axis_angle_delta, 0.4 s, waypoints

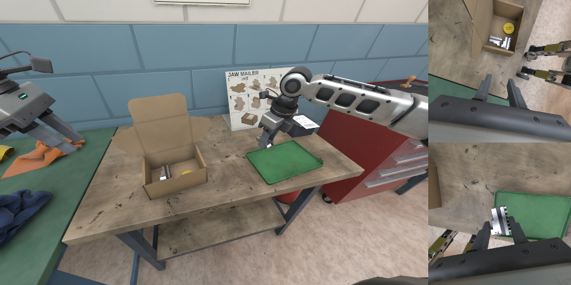R 461 -289 130, 13 6 -99, 42 -91 0, 40. L 442 236 240, 5 -34 -94, -99 -14 0, 34. Base. Head -13 39. Camera 123 -20 445, 75 -18 -63, -23 -97 0

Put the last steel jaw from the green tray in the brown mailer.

right position: 1.9 14.6 0.1; rotation: 0.01 0.01 -1.00 7.7; gripper: 2.4
left position: 0.0 0.0 0.0
base: 0.0 0.0 0.0
head: 0.1 0.0
